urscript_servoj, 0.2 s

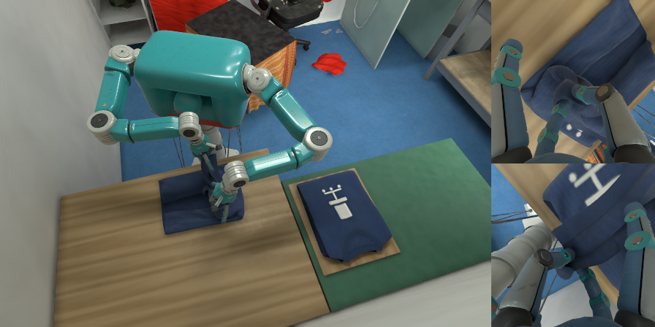R joints 89 10 -71 102 -92 84 -16, 273 99 168, -8 13 -99, 55 -82 -16, 0, tips 0 -6 122, 76 0 122, 0 8 121, -75 0 122. L joints 64 64 -61 112 -94 69 0, 459 200 148, 15 -32 -93, 46 -81 35, 0, tips 0 7 121, 75 0 122, 0 -6 122, -84 0 118. Torso joints 432. Base. Camera 828 383 1132, -49 -10 -86, -21 98 0
servoj([1.5593, 0.1754, -1.2397, 1.7796, -1.6063, 1.4701, -0.2724]) # right
rq_move(255) # right
set_thumb([0.000, -0.006, 0.122]) # right
set_index([0.076, 0.000, 0.122]) # right
set_middle([0.000, 0.008, 0.121]) # right
set_ring([-0.075, 0.000, 0.122]) # right
servoj([1.1245, 1.1140, -1.0604, 1.9605, -1.6407, 1.2042, -0.0039]) # left
rq_move(255) # left
set_thumb([0.000, 0.007, 0.121]) # left
set_index([0.075, 0.000, 0.122]) # left
set_middle([0.000, -0.006, 0.122]) # left
set_ring([-0.084, 0.000, 0.118]) # left
set_torso([0.432])
set_base([0.000, 0.000, 0.0000])

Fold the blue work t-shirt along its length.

servoj([1.5447, 0.2155, -1.2412, 1.8106, -1.6053, 1.4701, -0.2839]) # right
set_thumb([0.000, 0.024, 0.095]) # right
set_middle([0.000, -0.028, 0.084]) # right
servoj([1.1557, 1.0677, -1.0775, 1.9288, -1.6543, 1.2390, 0.0260]) # left
set_thumb([0.000, -0.020, 0.098]) # left
set_middle([0.000, 0.031, 0.081]) # left
set_ring([-0.085, 0.000, 0.118]) # left
set_base([0.000, 0.000, -0.0002])
